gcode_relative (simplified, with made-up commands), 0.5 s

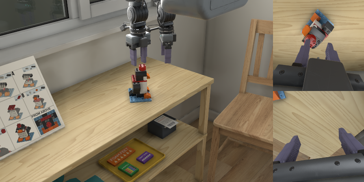R 340 -212 122, 0 0 -100, 76 -65 0, 94. L 309 8 177, 1 -1 -100, 18 98 0, 40. Base. Camera -604 937 719, 63 -62 -47, -72 -70 -3

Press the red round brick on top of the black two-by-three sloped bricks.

T2 G91 G1 X-6.2 Y140.3 Z-16.0 A0.2 B0.1 C0.0 S93.8
